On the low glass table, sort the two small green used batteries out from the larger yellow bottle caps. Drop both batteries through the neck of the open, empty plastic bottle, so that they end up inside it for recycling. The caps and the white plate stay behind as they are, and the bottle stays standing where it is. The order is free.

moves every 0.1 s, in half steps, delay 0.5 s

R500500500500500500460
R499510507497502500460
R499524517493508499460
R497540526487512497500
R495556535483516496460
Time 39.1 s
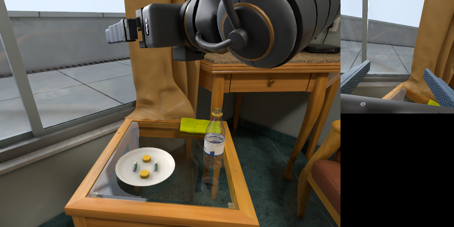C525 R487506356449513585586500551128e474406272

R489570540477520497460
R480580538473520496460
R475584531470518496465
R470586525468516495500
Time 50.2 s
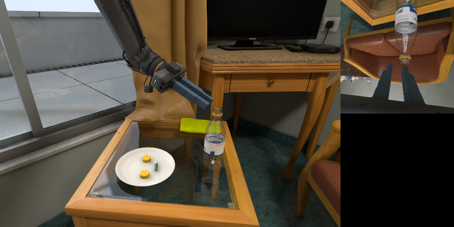C525 R528557388579544457552490585022e455453343

R461530492532502521500
R463530491529504521500
R463532491528506523500
R465532492527510524500
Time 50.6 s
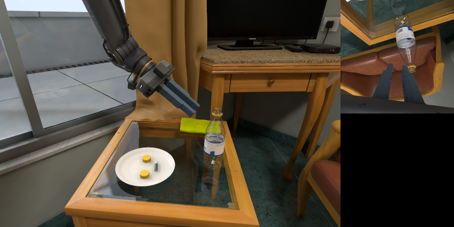C525 R518562386575561476547475585022e450439335

R467532494527512524500
R469534493527512524500
R469534493526512526500
R471534495524514524500
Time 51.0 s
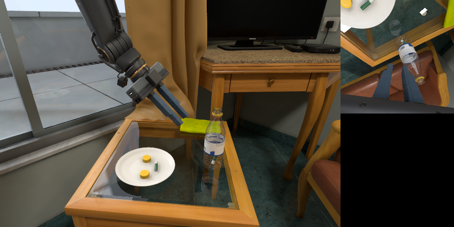C525 R509569384565575491553463577022e450430328

R474534494521516525500
R475534493520516526500
R477534494520516526500
R478536495518518525500
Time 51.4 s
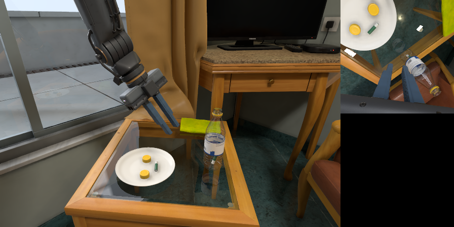C525 R501576382551586503565459564022e451426323

R480536497518520525500
R481536495517520527500
R484536495517520527500
R487538497516520525500
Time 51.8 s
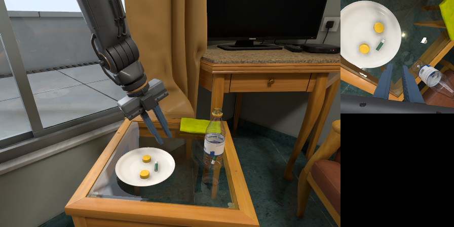C525 R495584381535593513579463548022e455425322

R487538497513522526500
R490536497512522523500
R494530498511518522500
R498524499509514518500
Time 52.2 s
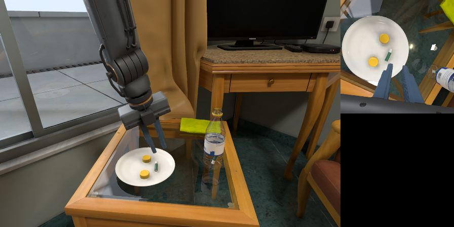C525 R490592380520596522591474531022e460428322

R498518499507512513500
R500510500504508508500
R500504500
hold
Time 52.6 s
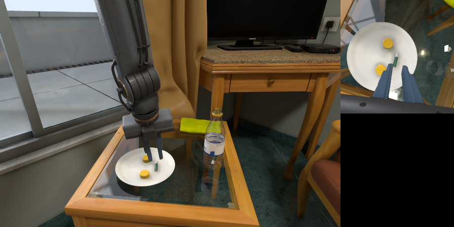C525 R487600379506595530599490513022e467433324

hold
hold
R500512510
R499526520502500501500
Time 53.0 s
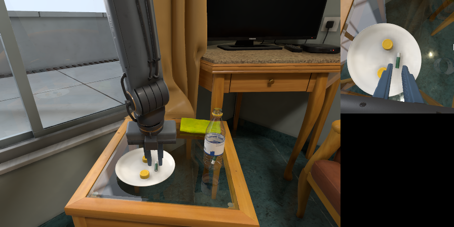C525 R487604379499594534600499504022e472436325

R501534518
R503532512
R502524507
R500516503
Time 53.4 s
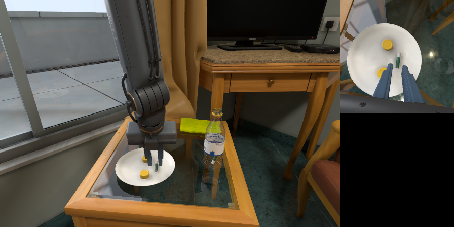C525 R487605379499594534600500503022e472437326

hold
hold
R500502500500500500478
hold
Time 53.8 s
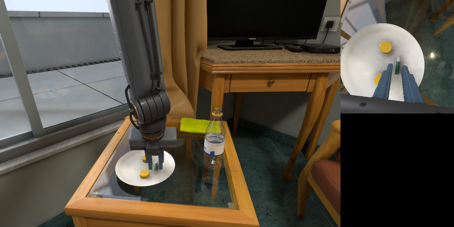C525 R487612383498594535600500504022e474443330

hold
hold
hold
hold
R500500500
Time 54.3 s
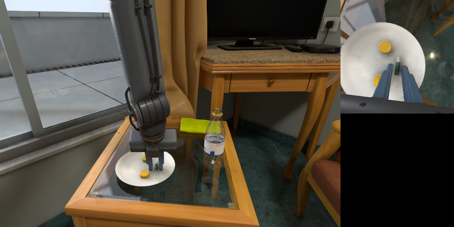C525 R487613383499594535600500504022e474444331

R501486498500498497500
R503470500499494492500
R507460501494488485500
R510462500489484481500
R513460500486480479500
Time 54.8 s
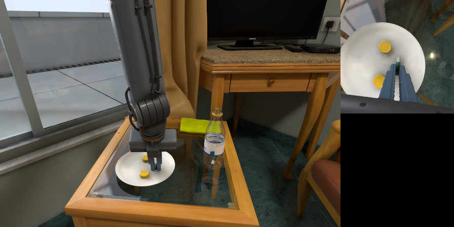C525 R487613383499594535600500504009e474444331

R517458501486478476500
R520456501484478475500
R520456501483480473500
R522456502482482475500
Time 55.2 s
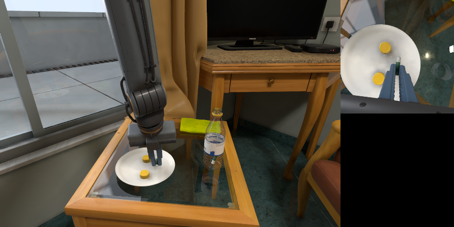C525 R488606383504595532599492510009e471440329

R523456503482482475500
R524458502482482475500
R525454504480482474500
R526456503479482475500
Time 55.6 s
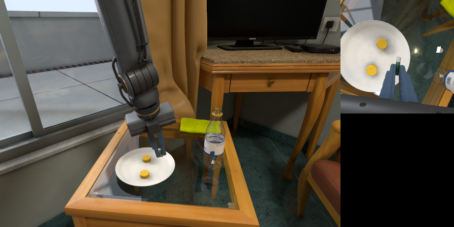C525 R492597383517596524593477528009e465433326

R526456503478484477500
R529458503476484476500
R527458504476486476500
R529458505475488477500
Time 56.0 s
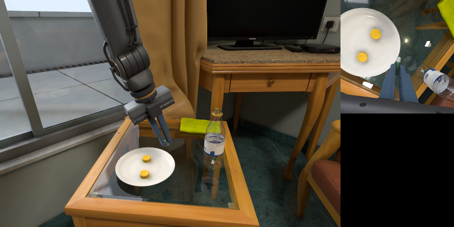C525 R498587384532594514582465545009e459429324

R531456507472488477500
R532458505472490477500
R532460505472492477500
R532460505471494479500
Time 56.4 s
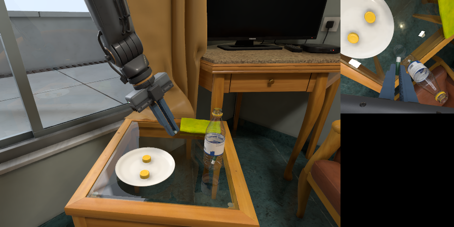C525 R504578385547588503569461561009e455428324

R531458507471496479500
R533460506469498481500
R535462508467500481500
R538464507467504481500
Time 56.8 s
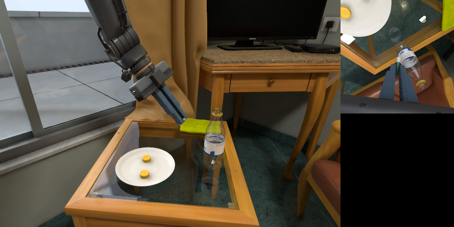C525 R510568386561579491557465574009e452430327

R539466506468506482500
R542468505468508485500
R543472507470512486500
R543480507473514489500
